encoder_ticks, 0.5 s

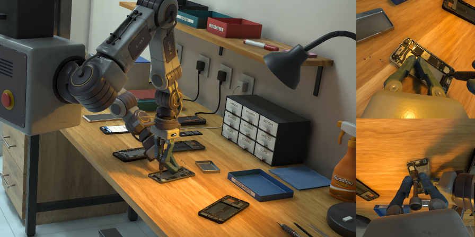R joints 138 0 8 119 6 -19 -169, 349 -189 74, 0 0 -100, 11 99 0, 12. L joints 84 -9 54 65 5 -2 99, 421 -180 15, 21 -74 -64, -96 -27 0, 0. Torso joints 403. Base. Camera -850 -1219 688, 74 61 -30, 66 -75 11
3619,2048,2144,3403,2117,1829,121,12,3003,1945,2665,2788,2109,2022,3174,0,403,0,0,2048

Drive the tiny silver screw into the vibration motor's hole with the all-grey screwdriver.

3609,2048,2149,3403,2122,1838,153,0,3000,1944,2663,2787,2111,2023,3174,0,402,0,0,2048
